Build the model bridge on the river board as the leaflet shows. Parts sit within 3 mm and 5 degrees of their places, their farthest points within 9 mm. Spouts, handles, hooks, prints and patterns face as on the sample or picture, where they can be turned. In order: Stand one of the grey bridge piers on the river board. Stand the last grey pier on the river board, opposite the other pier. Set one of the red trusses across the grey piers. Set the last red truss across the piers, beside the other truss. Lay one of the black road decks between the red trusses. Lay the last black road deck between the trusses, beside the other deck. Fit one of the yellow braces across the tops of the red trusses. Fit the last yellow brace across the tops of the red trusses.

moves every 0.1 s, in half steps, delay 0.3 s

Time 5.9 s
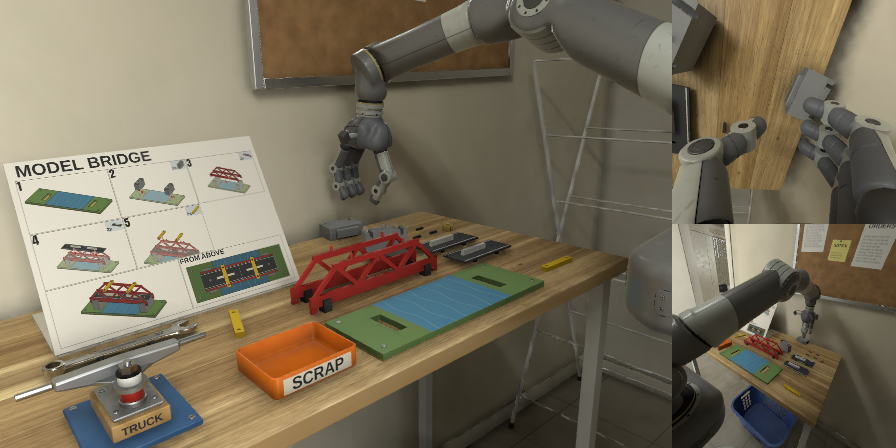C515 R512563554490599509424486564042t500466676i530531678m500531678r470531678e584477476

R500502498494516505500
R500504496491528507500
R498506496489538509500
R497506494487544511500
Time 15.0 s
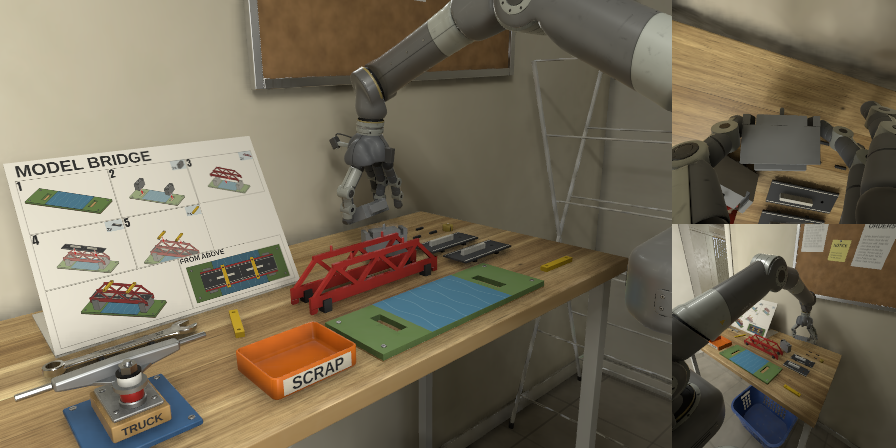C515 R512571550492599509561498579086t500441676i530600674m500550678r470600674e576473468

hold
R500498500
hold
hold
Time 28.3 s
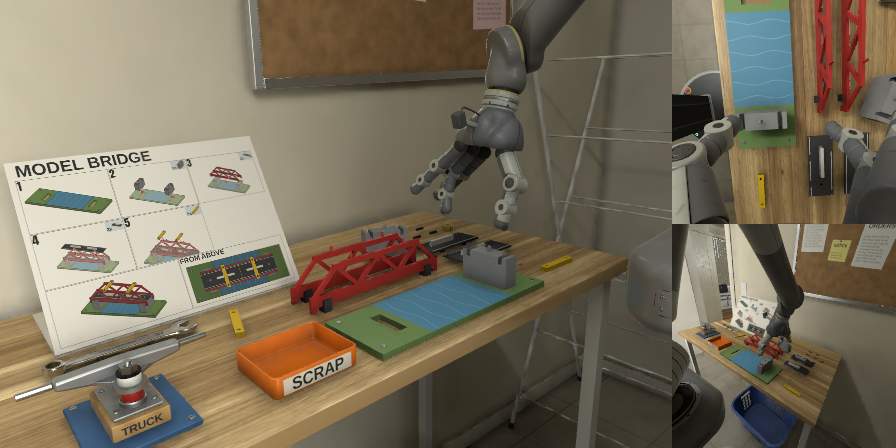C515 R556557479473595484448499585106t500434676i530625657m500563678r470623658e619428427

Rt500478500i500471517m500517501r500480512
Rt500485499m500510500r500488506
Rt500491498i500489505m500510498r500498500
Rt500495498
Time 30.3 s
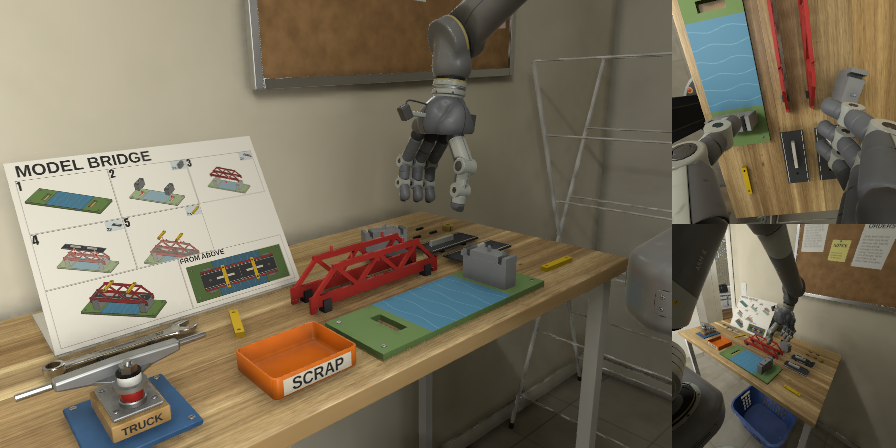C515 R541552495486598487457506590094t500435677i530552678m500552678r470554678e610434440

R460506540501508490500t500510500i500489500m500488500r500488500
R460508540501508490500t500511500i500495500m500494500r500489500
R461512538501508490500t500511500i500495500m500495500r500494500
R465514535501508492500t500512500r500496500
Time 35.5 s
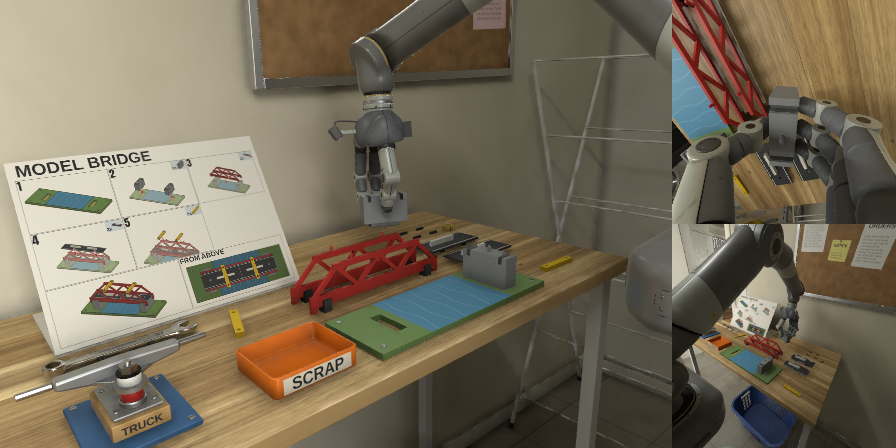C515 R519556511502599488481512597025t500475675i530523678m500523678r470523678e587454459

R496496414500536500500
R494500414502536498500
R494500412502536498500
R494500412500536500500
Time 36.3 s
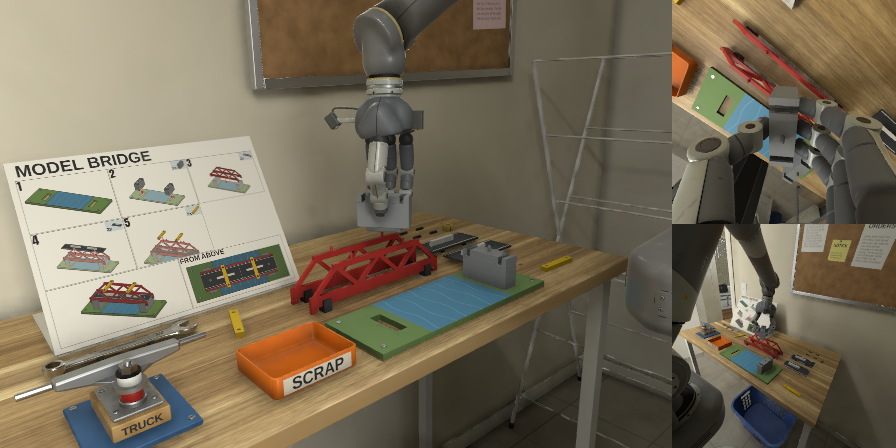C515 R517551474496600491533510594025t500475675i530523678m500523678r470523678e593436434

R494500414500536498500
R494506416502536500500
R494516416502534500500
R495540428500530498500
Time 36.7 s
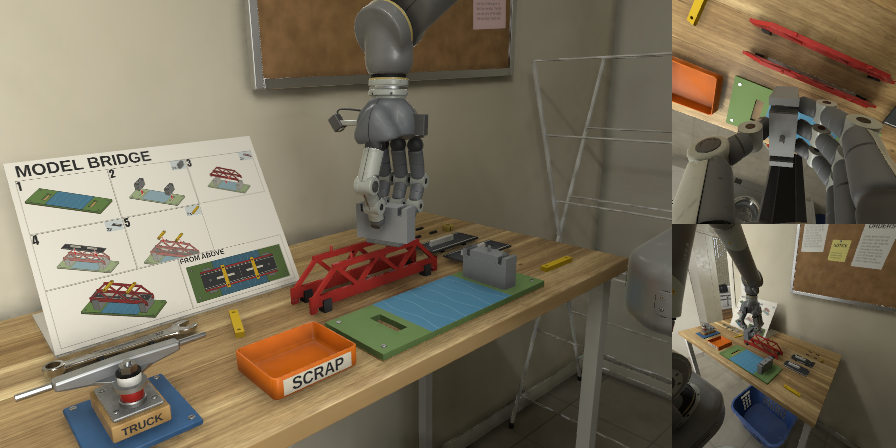C515 R516550455495600494559508581025t500475675i530523678m500523678r470523678e595431423

R497564446498524498500
R497572468498514500500
R499564486500506500500
R502546496
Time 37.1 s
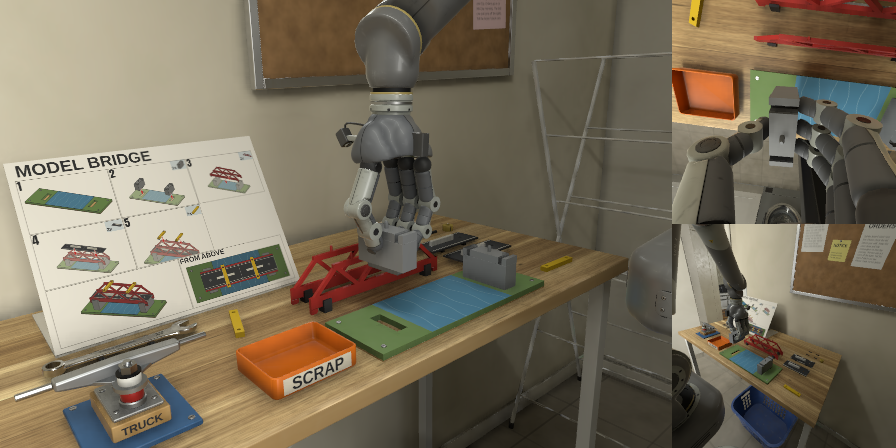C515 R515557438495600496576506564025t500475675i530523678m500523678r470523678e595429416

R500530500e488508517
R502514500
R502504500
hold
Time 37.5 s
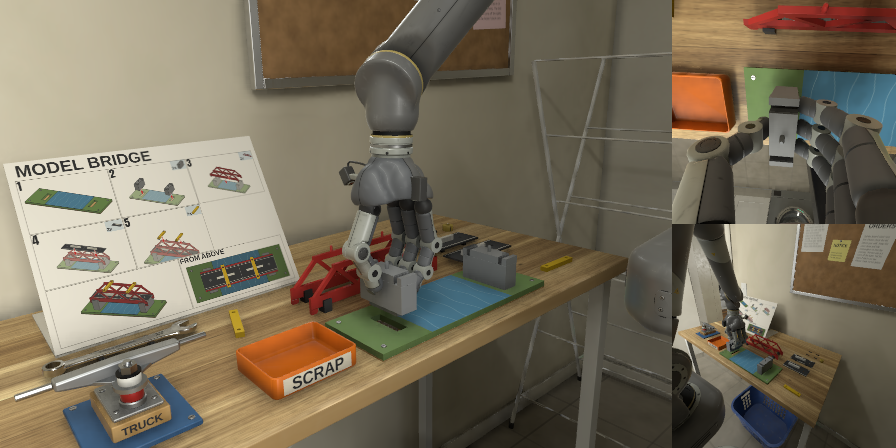C515 R515570435495600496579506560025t500475675i530523678m500523678r470523678e588432419

hold
R500508500
R500516500
R498520500
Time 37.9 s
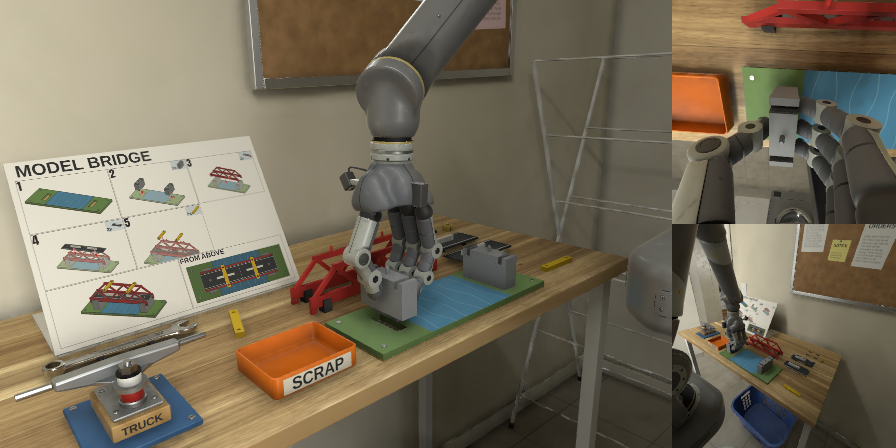C515 R515571435495600496579506561025t500475675i530523678m500523678r470523678e587433420

R500520502
R500518502
R500516500
R500518500
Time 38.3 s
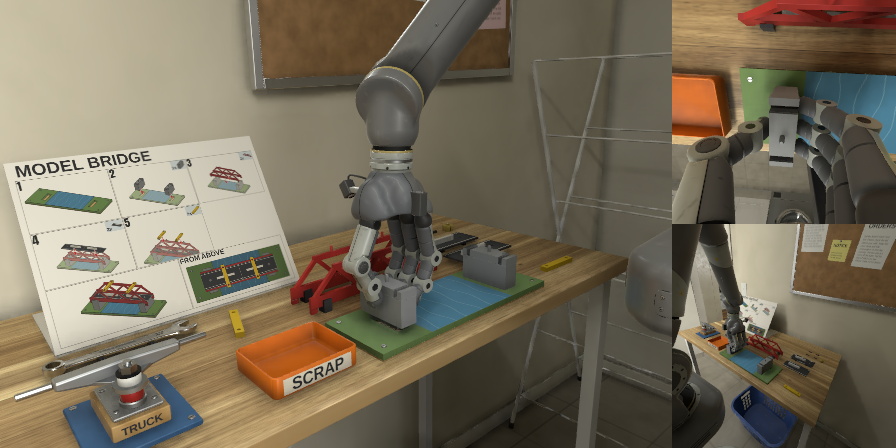C515 R515574435495600496579506561025t500475675i530523678m500523678r470523678e585434421

R500520500
R500516500
hold
hold
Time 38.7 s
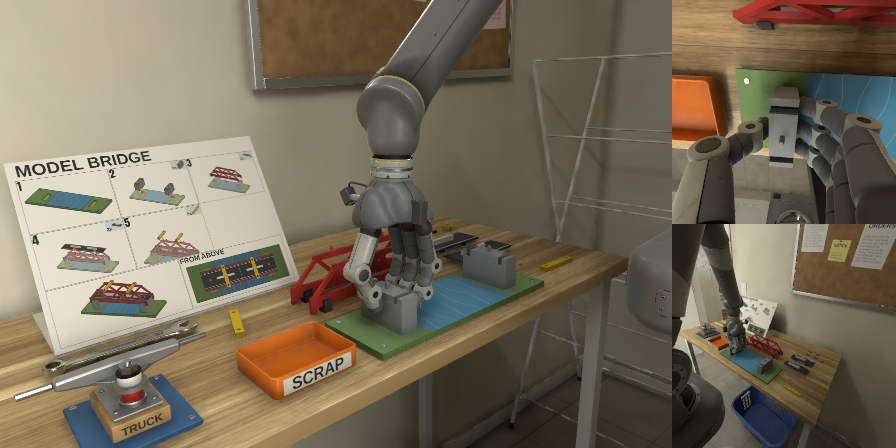C515 R515577435495600496579507561024t500475675i530522678m500523678r470523677e584435422

R500508500t500510497i500495499m500494499r500495499
R500502500t500501500i500500501m500499500r500499500
R500500500t500499500i500501500m500501500r500501500
R500498500t500498500i500503500m500503500r500503500
R500484500t500497500i500504500m500504500r500504500
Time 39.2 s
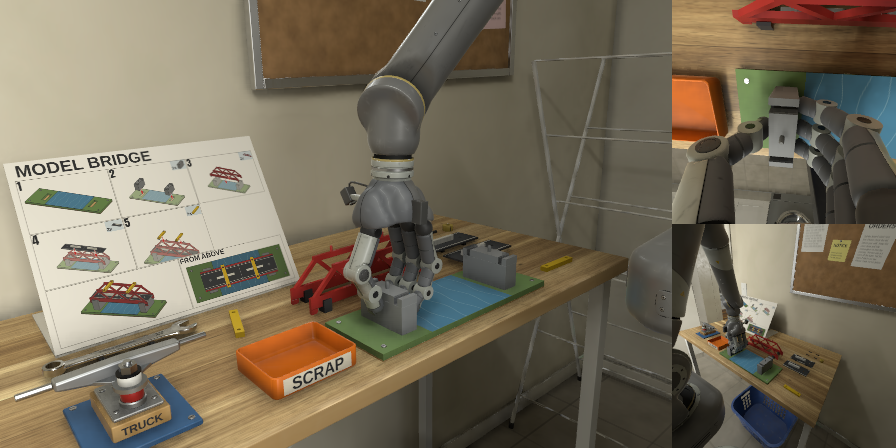C515 R515577435495600496579507561025t500474675i530523678m500523678r470523678e584435422

R500464500t500495500i500506500m500507500r500505500
R500438500500498500500t500495500m500505500
R500420502500496500500t500497500r500503500
R501420512502486498500
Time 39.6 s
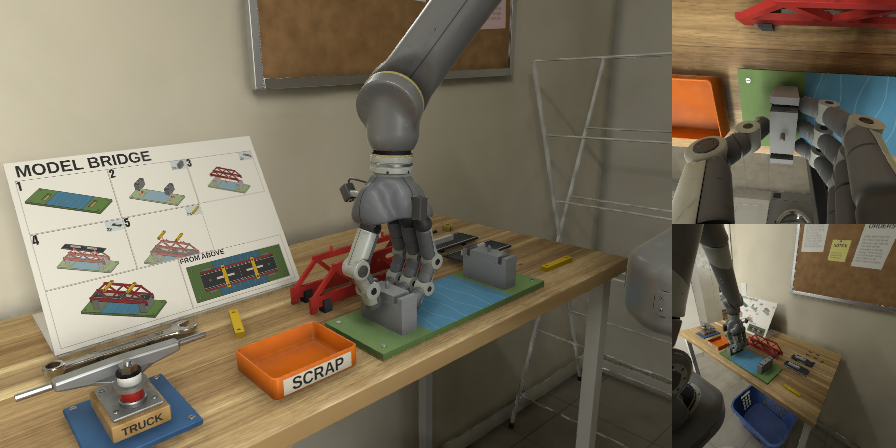C515 R515574435495600496579506561032t500471675i530526678m500526678r470526678e585435422

R500432522502474498500
R497454532502460496500
R498476542504450496500
R498492544506446495500
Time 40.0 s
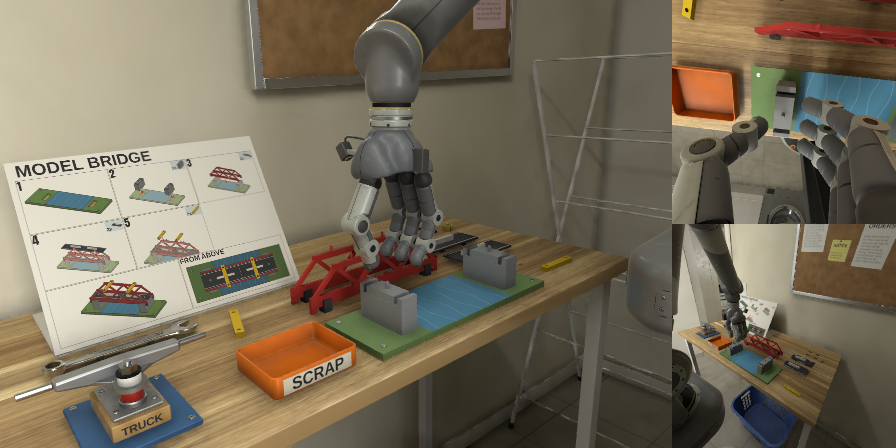C515 R515558436495600497574506567039t500468675i530530678m500530678r470530678e593430417

R498498546506446495500
R498498546506444497500
R500498546506444499500
R500500544506444499500
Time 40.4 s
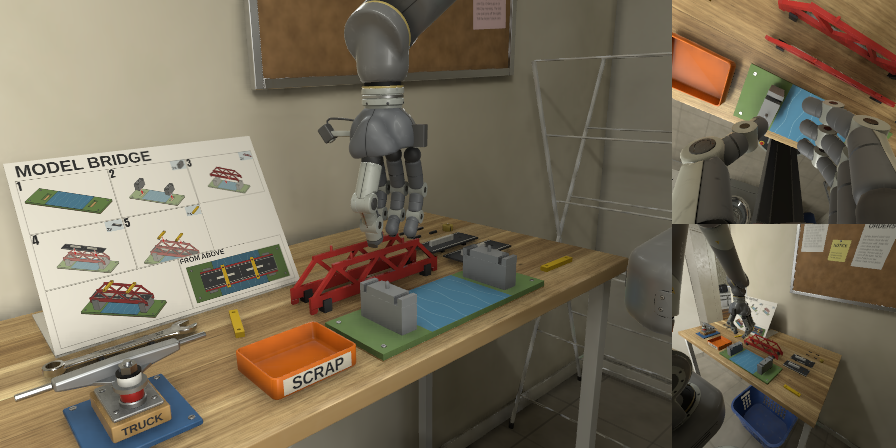C515 R514553445499600499544501590039t500468675i530530678m500530678r470530678e594430418

R500500544506444499500
R500498546506444499500
R500498546506444501500
R500502546506444501500e508504525
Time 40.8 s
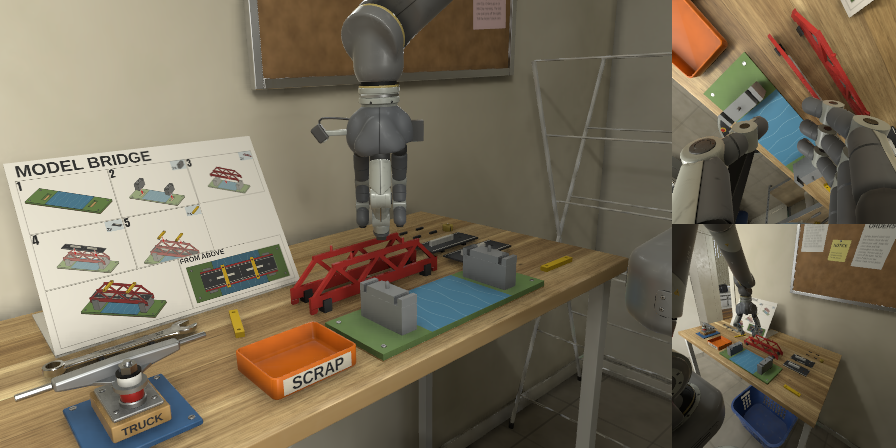C515 R514553456500600503502497600039t500468675i530530678m500530678r470530678e593432423

R500506544506446501500
R500514540506454501500
R501522530504462504500
R502530518502476502500
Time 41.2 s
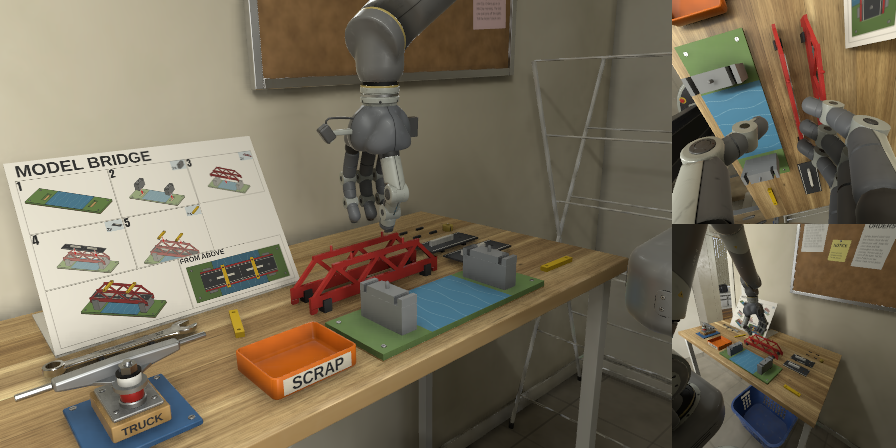C515 R514553466497600507460493591039t500468675i530530678m500530678r470530678e594433427

R501530510502490502500
R498520504
R500506500500500500500
R502500498
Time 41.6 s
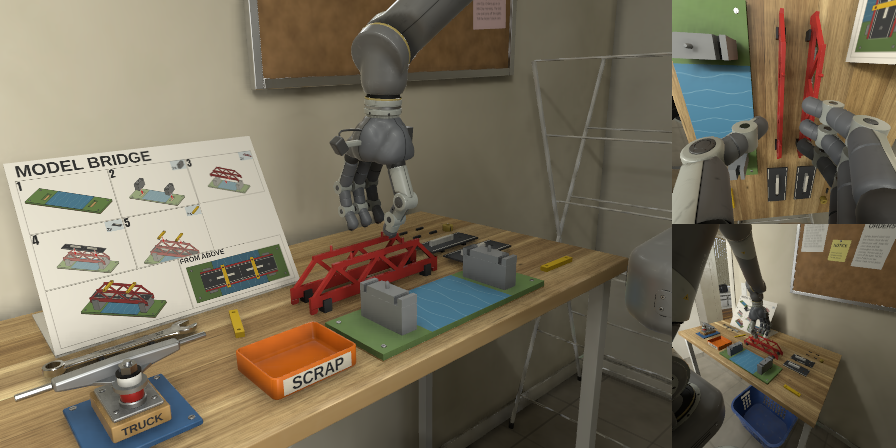C515 R514558472494599508439490579039t500468675i530530678m500530678r470530678e594434432

hold
R500502500t500503501i500495500m500495500r500496501
R500516500t500510501i500489500m500489500r500489501
R500532500t500505499i500497499m500497499r500498499
R500538500t500503500i500497500m500497500r500497500
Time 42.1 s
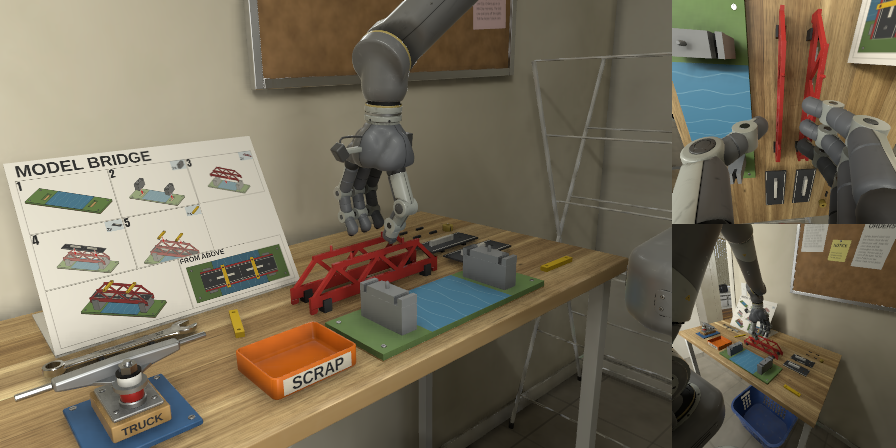C515 R514560472493599508439489579039t500468675i530530678m500530678r470530678e593435433

R500536500t500502499i500499499m500498499r500497499
R500528500t500509498i500494499m500494499r500492499
R500520500t500503500i500497500m500497500r500497500
R500510500t500503500m500498500r500498500
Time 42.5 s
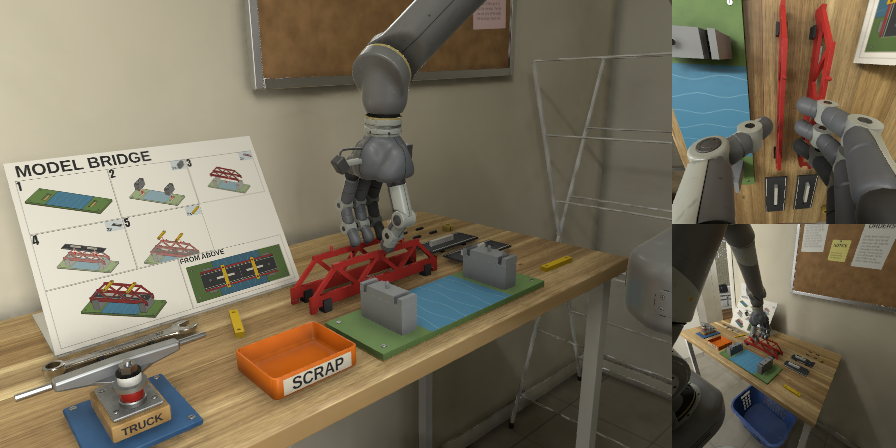C515 R514566472494599508439490579027t500474676i530524678m500524678r470525678e591437436

R502502500t500509497i500495499m500495499r500495499
R502500500t500501500i500499500m500499500r500499500
Rt500506498i500496499m500496499r500496499
Rt500499502i500498501m500498501r500498501
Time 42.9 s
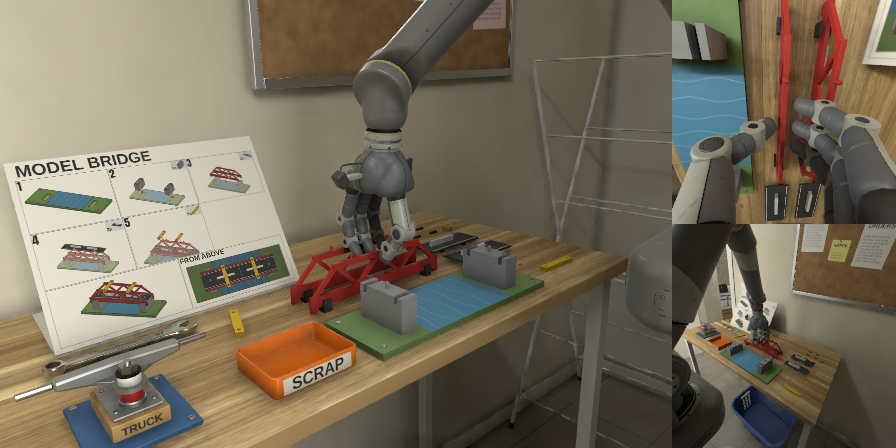C515 R514570472494599508439490579019t500478675i530521678m500520678r470520678e589439437

Rt500501502i500497501m500497501r500497501
Ri500497501m500497501r500497501
Rt500503501i500495500m500496500r500495500
Rt500504500i500495500m500495500r500494500
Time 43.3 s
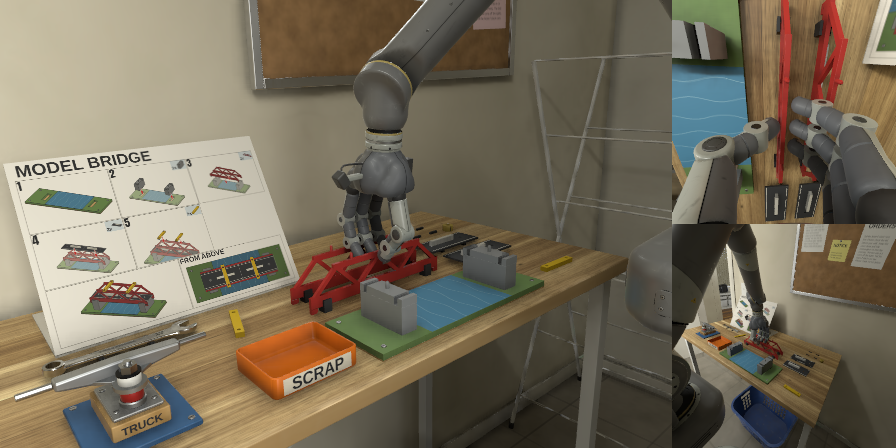C515 R514570472493599508439489579011t500482674i530517678m500517678r470516678e589438437

Rt500505500i500495500m500495500r500494500
Rt500505500i500495500m500495500r500494500
Rt500499500i500498500m500495500r500500499
Rt500508496i500496498m500497498r500495497
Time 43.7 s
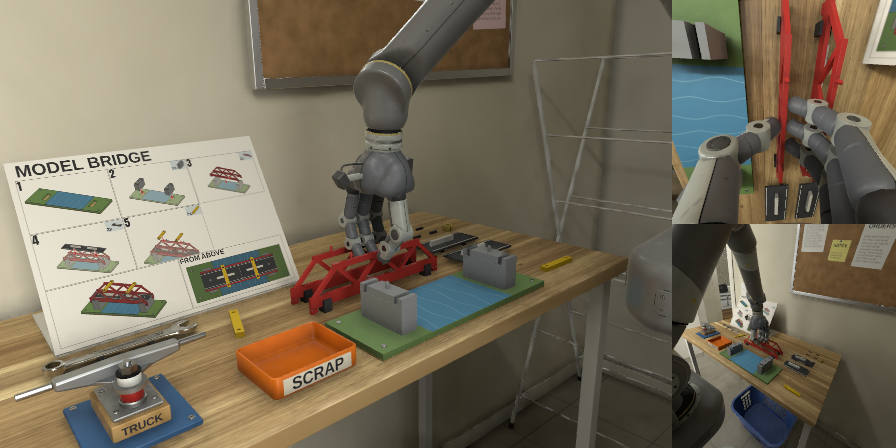C515 R514570472493599508439489579005t500484676i530512678m500512678r470512679e589438437

Rt500516492i500493496m500493496r500491495
Rt500522489i500490495m500491495r500488495
Rr500489496
hold
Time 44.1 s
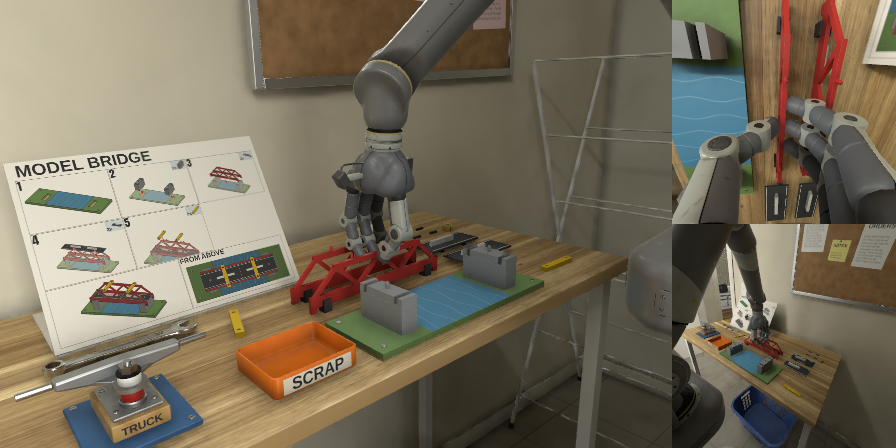C515 R514570472493599508439489579002t500485676i530510678m500510678r470510678e589438437

hold
R500486500
R500472500
R502458498
R504450496
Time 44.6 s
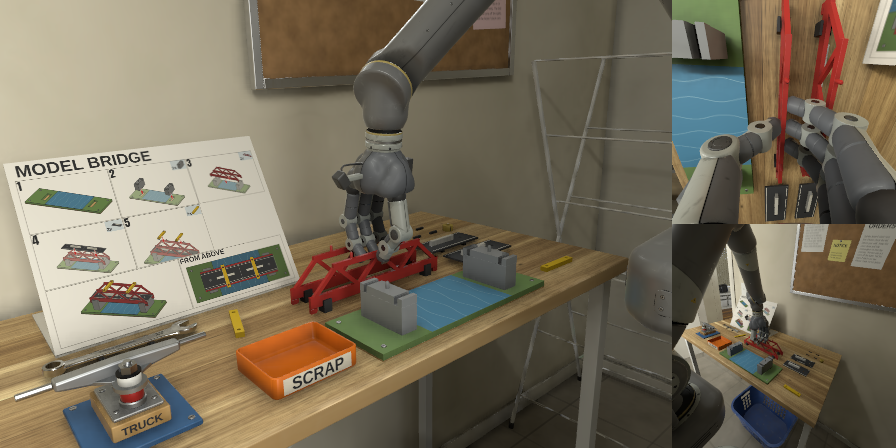C515 R514570472494599508439489579000t500486675i530510678m500510678r470510678e589438437

R517436486
R532430473
R550440455498500498500
R563456444
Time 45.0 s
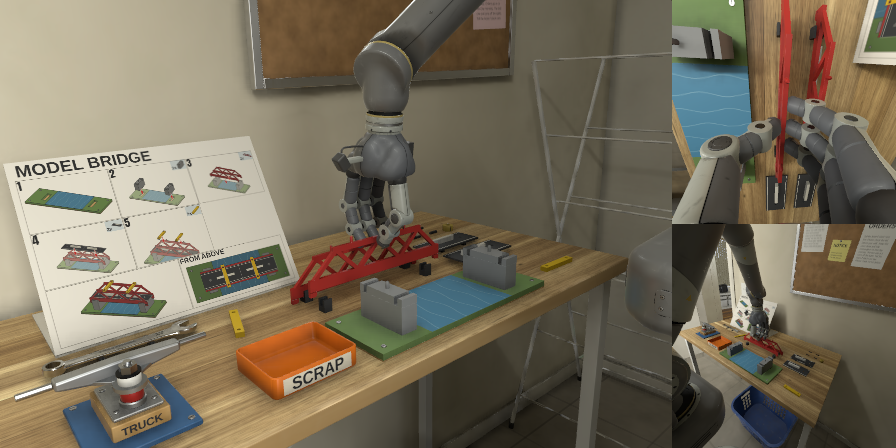C515 R514562472493599508439489579000t500486675i530510678m500510678r470509678e592435433

R569470439496500498500
R572480437496500496500
R571490441
R561500446
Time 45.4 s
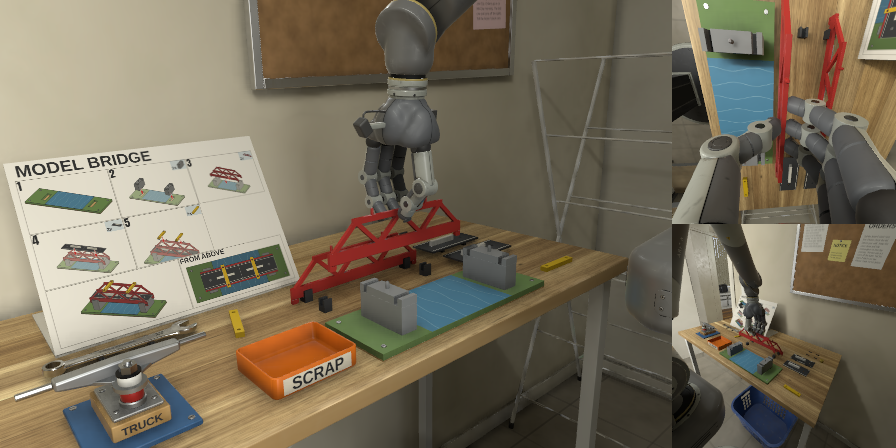C515 R524549463493599508439490579000t500486675i530510678m500510678r470509678e604428420

R544516460496500498500
R526528477
R509530493
R502524498
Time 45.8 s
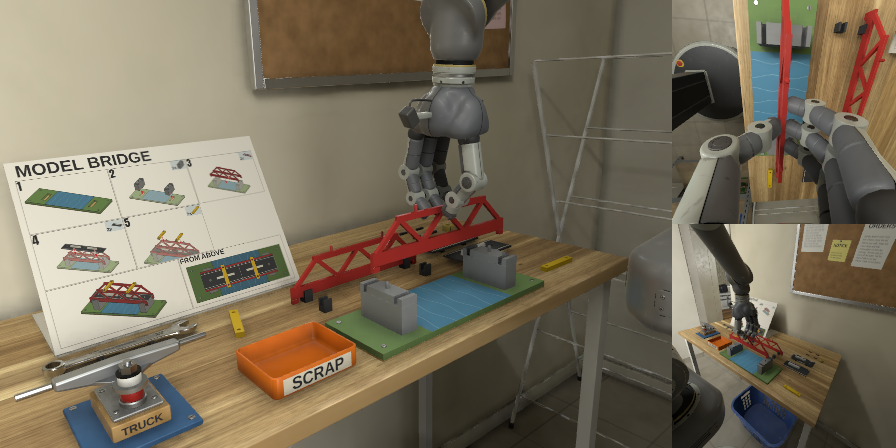C515 R539546450494600507439491579000t500486675i530510678m500510678r470509678e615424403

R500514498
R500504500
hold
hold
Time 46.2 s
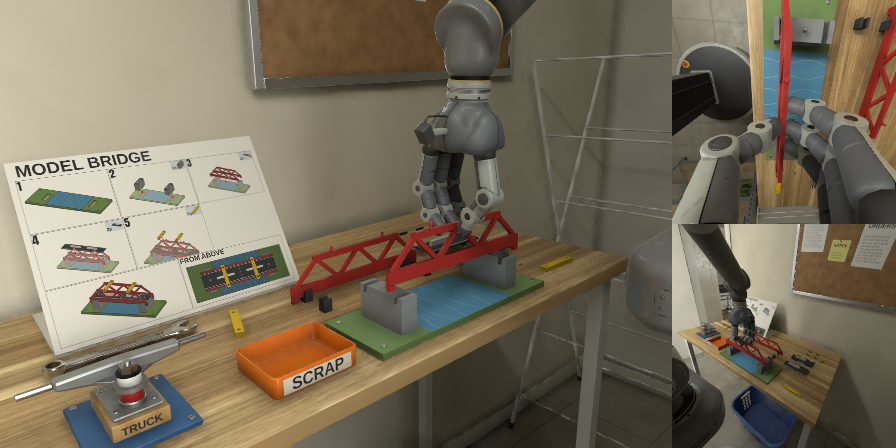C515 R543552447495600505439493579000t500486675i530510678m500510678r470509678e614424403

R500506496508500497500
R497512494512498497500
R497516494508498499500
R500518498
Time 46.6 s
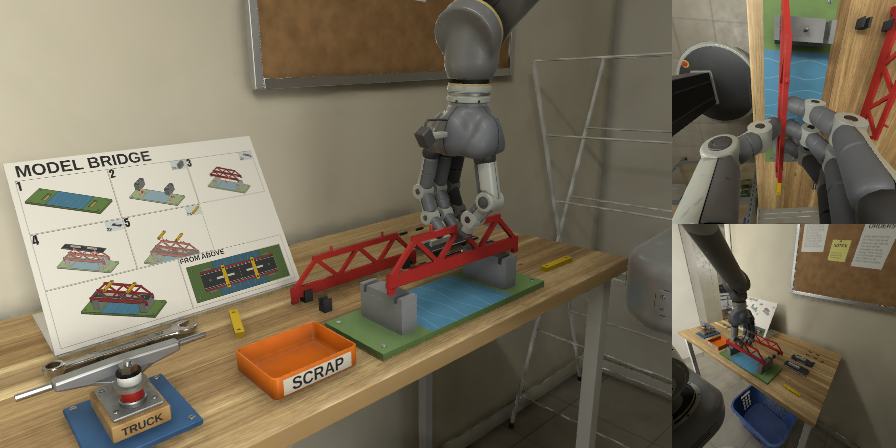C515 R543553447495600506439493579000t500486675i530510678m500510678r470509678e614424403

R500518500
R500518500
R502518500
R502522500
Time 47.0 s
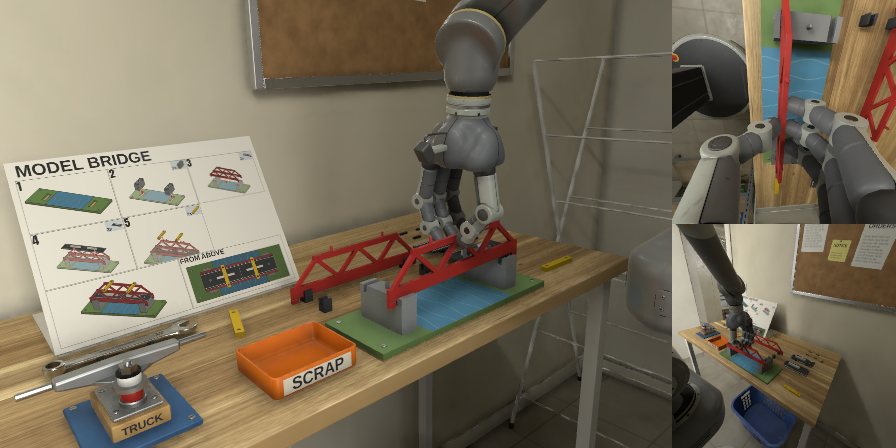C515 R542557446496599511438489578000t500486675i530510678m500510678r470509678e613424404

R502520500
hold
R500508498t500518492m500490496r500488495
R500508498500500500500
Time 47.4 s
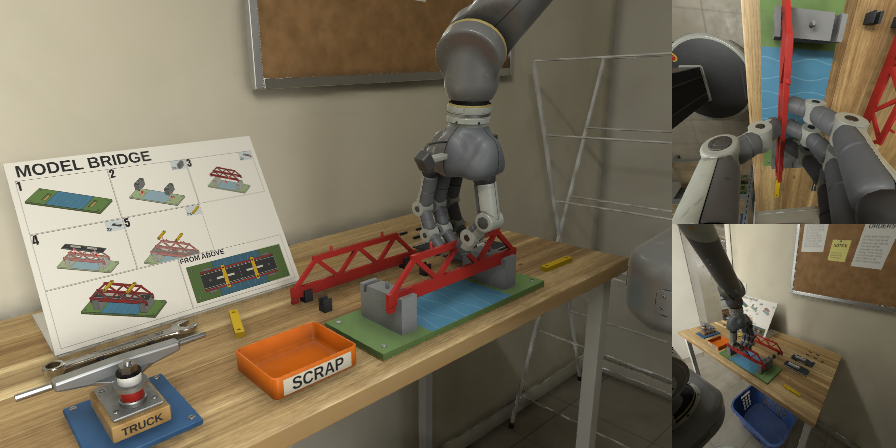C515 R543560446496599511438489578000t500487675i530510677m500510677r470510678e611425407

hold
hold
R500504500t500509496i500495498m500495498r500494497
R498500500t500501500i500499500m500499500r500499500
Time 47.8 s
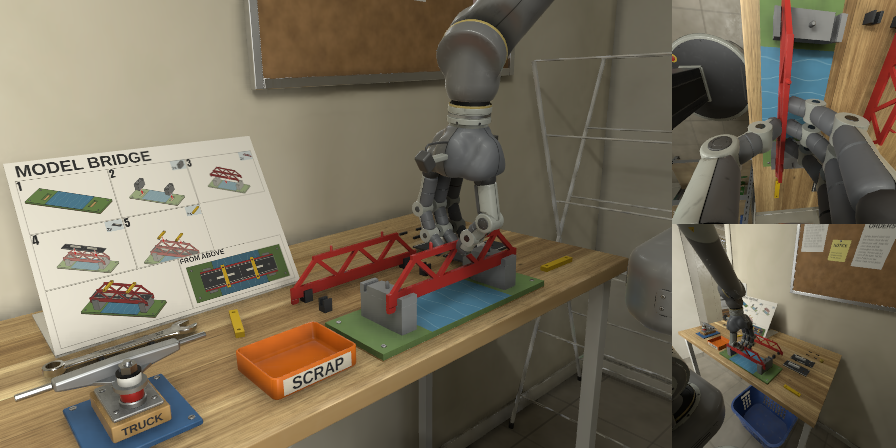C515 R543560446495599511438489578000t500487675i530510677m500510677r470510678e611425407

Rt500499500i500501500m500501500r500502500
R500498498t500498500i500503500m500503500r500503500
R500486498t500497500i500504500m500504500r500504500
R498468500t500494500i500507500m500507500r500508500
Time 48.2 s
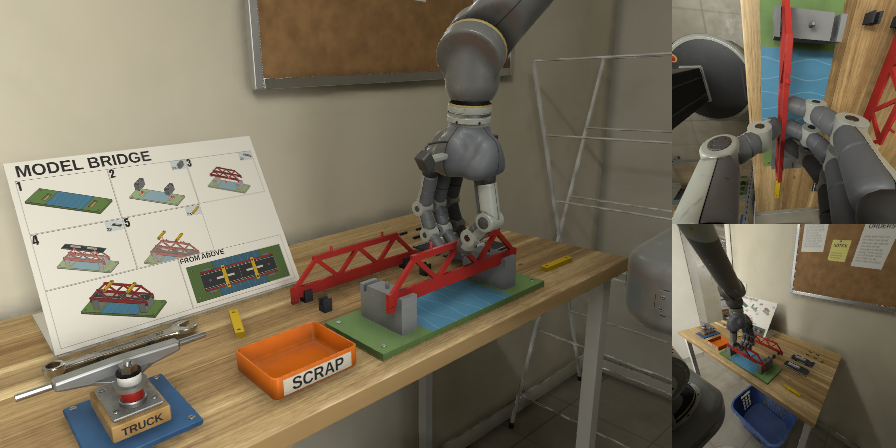C515 R543559446496599511438489578002t500485675i530511678m500511678r470511679e612425406

R498454504t500493500
R493452509t500496500
R472462527
R454478547
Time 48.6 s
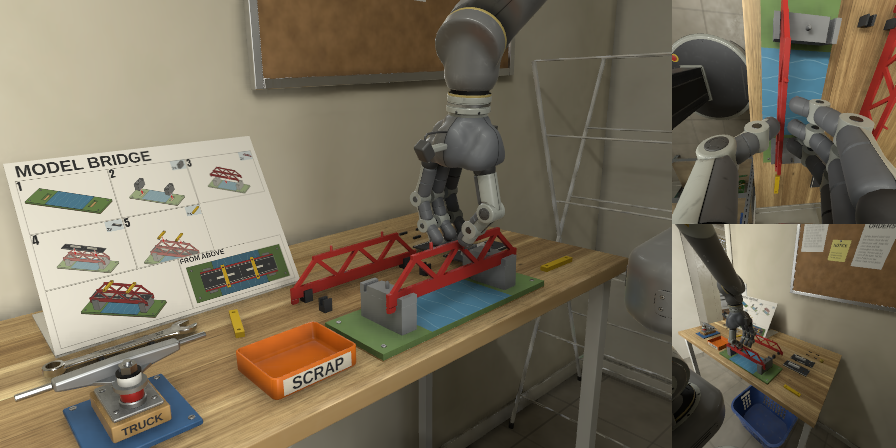C515 R542555446496599511438489578011t500482675i530516678m500516678r470516679e613424404

R440496564498500500500m500501500
R430506571498500502500
R429510573r500500499e452526589
R429512573500500502500
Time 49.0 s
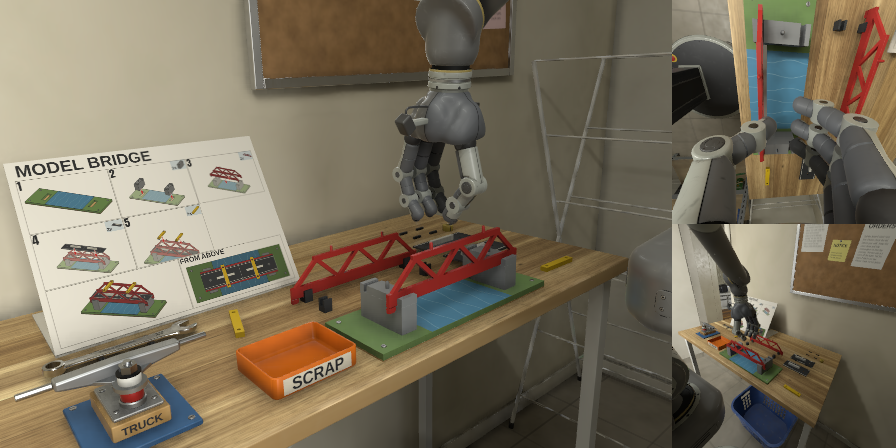C515 R535548453496599511438489578017t500479675i530519678m500519678r470520679e612424405

R429514573
R430518571500500502500
R438528564500500504500
R449536553
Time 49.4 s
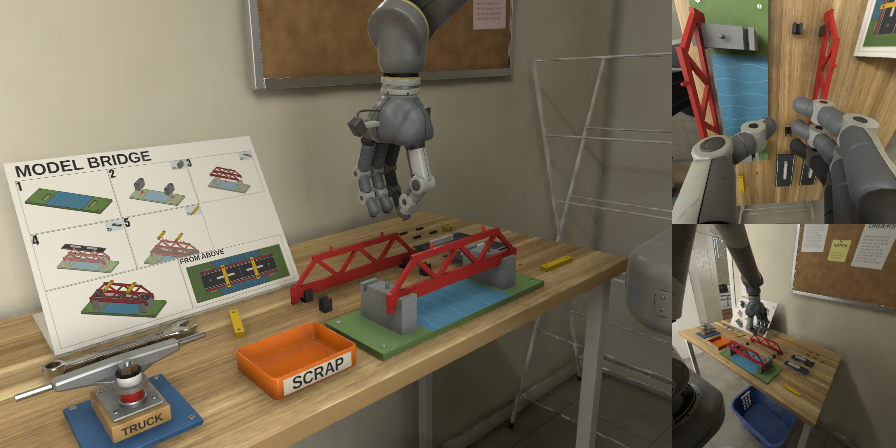C515 R519550469495599509438490578018t500479675i530519678m500520678r470520678e601430425

R469536533500500502500
R485532511
R496518502
hold
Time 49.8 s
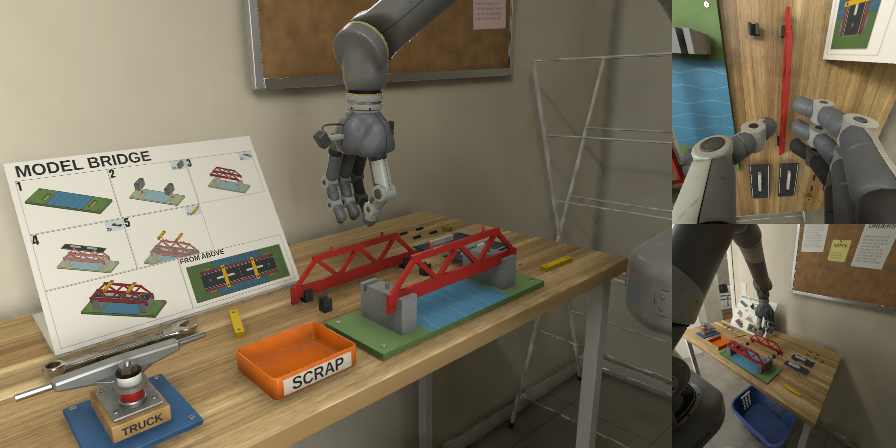C515 R507556482494600508439490578018t500479675i530519678m500520678r470520678e590439439

hold
hold
R500516498
R500534498
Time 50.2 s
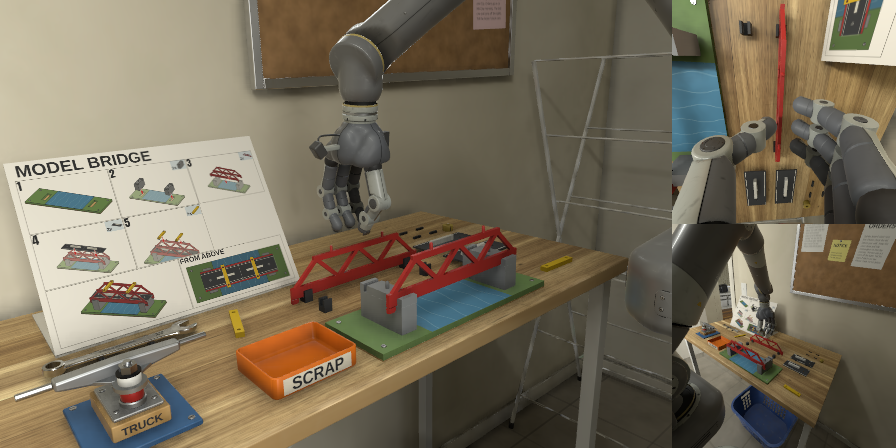C515 R505560483494599508439490578018t500479675i530519678m500520678r470520678e587442442

R500540500
R500534500
R500528498500500502500
R500520500
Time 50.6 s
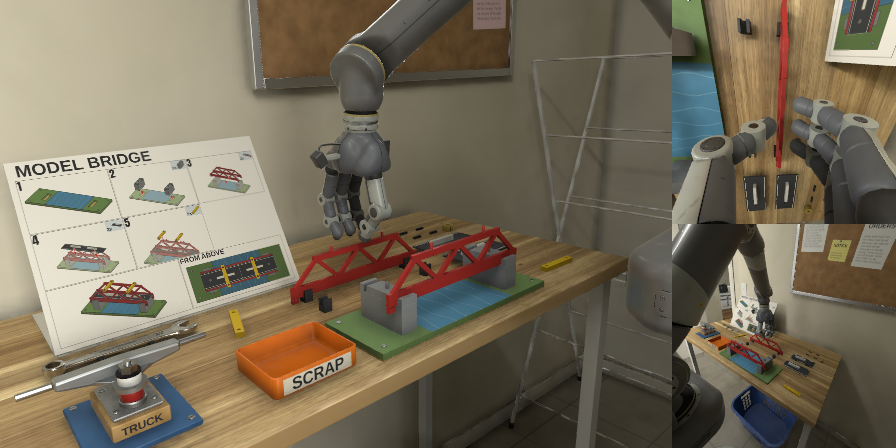C515 R505565483494599508439490578018t500479675i530519678m500520678r470520678e586443443

R500510500
hold
hold
R502500500
